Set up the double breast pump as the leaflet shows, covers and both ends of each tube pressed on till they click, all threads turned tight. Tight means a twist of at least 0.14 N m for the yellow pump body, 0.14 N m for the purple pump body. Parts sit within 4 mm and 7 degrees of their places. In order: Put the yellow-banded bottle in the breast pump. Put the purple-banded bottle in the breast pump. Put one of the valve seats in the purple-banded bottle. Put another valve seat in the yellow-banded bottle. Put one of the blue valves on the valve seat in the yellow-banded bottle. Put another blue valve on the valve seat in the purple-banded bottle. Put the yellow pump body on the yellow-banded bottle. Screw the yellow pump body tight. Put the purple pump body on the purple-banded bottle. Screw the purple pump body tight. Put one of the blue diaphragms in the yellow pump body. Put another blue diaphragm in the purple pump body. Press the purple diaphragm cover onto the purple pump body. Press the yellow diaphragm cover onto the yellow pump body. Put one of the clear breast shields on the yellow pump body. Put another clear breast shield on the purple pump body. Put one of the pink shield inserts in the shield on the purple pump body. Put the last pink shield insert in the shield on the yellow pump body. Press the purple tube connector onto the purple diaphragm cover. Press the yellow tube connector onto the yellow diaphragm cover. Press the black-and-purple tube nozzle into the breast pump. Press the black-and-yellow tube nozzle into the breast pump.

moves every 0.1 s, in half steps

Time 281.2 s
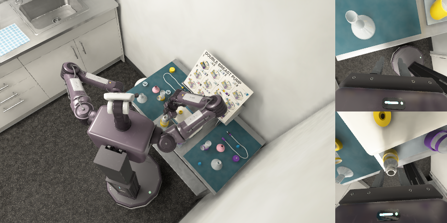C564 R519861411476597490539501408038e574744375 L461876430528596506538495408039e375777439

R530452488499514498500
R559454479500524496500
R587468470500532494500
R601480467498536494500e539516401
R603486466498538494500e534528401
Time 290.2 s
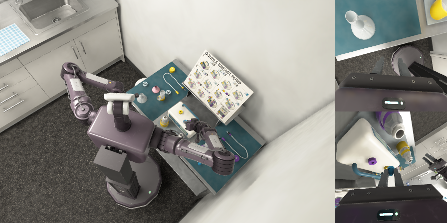C564 R552847399460573556409471472015e575742305 L461876430528596506538495408039e375777439

hold
hold
R499500498
hold
R499500498
R502500499
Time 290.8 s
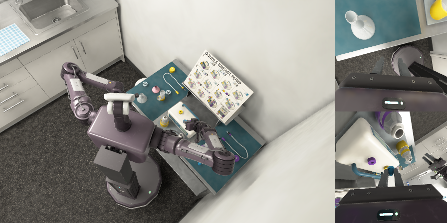C564 R552847399459572556409471472015e575742305 L461876430528596506538495408039e375777439

hold
R499500498
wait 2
R497496499 L497498499
R497488499e503492501 L497488499e503488501
R497474499e503478503 L499474498e503474501
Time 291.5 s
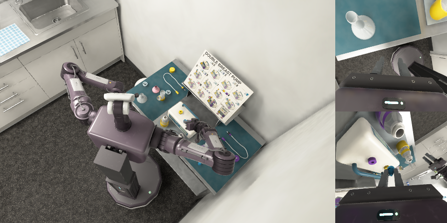C564 R552847399459572556409471472015e575741305 L461876430528596506538495408039e375776439

R497460499e503464501 L499462498e501464502
R499450496e499458498 L497452499e500456500
R497448497e497456499 L497448499e500452500
R497454499e501460502 L497454499e500458500
R497458499e503464501 L497458499e500462500
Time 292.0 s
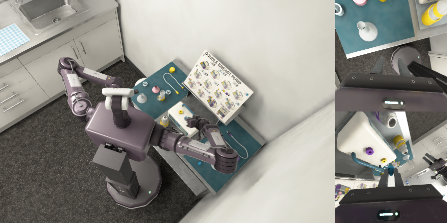C564 R552833399459572556409471472015e574729304 L461862430528596506538495408039e375765439

R497458499e503462501 L499458498e500460500
R497458499e503462503 L499460496e503460501
R497458499e503462501 L499460496e503458501
R497460499e503464501 L497460499e503460501
R497468499e506470504 L497468499e503466501
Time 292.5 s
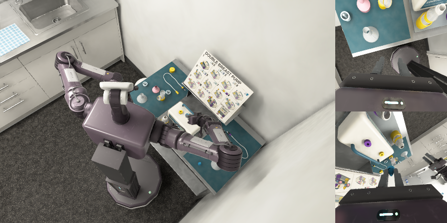C564 R552823399459572556409471472015e574718304 L461852430528596506538495408039e375753439

R497482499e511482506 L497482499e503476501
hold
hold
R499498496
hold
